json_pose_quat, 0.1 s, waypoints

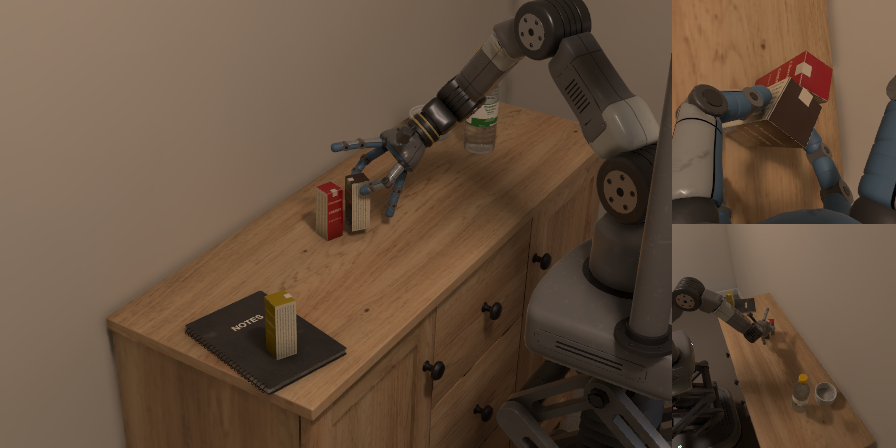R 512 3 898, 46 67 -58, 83 -56 0, 29, tips 0 -21 123, 90 0 113, 0 22 123, -89 0 115. Camera -421 1441 1807, 49 -71 -50, -82 -57 0
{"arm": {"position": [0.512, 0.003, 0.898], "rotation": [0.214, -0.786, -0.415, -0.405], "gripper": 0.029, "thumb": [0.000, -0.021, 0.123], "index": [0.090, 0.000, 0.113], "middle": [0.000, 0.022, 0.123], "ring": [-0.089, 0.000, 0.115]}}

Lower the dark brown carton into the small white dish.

{"arm": {"position": [0.519, -0.011, 0.930], "rotation": [0.191, -0.804, -0.382, -0.413], "gripper": 0.015, "thumb": [0.000, -0.014, 0.120], "index": [0.084, 0.000, 0.117], "middle": [0.000, 0.012, 0.119], "ring": [-0.085, 0.000, 0.118]}}
